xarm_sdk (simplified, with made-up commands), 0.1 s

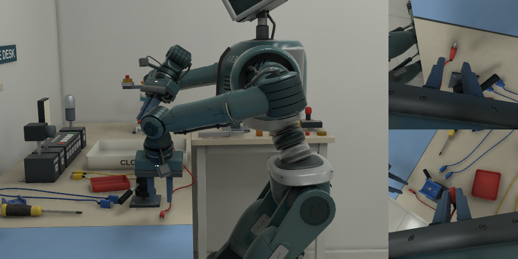R 377 98 215, 49 41 -77, 63 -78 -2, 11. L 323 334 57, 0 -34 -94, 100 -6 2, 32. Base. Camera 258 1646 466, -1 -98 -18, -100 2 -2
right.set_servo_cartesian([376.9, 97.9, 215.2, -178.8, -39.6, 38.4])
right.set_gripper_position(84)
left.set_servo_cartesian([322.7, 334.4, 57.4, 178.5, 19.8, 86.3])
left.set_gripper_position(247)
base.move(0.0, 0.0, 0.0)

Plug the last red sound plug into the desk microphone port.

right.set_gripper_position(0)
left.set_servo_cartesian([322.7, 334.3, 56.5, 178.6, 19.3, 86.3])
base.move(-0.1, 0.1, 0.0)
